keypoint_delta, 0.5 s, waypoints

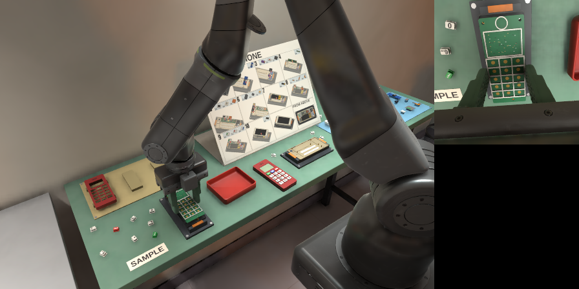R -96 547 524, 0 100 0, 84 0 55, 48. Base. Camera 594, -2 58 81, 100 4 0

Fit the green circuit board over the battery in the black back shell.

R499504500504499503496499498 B500500500
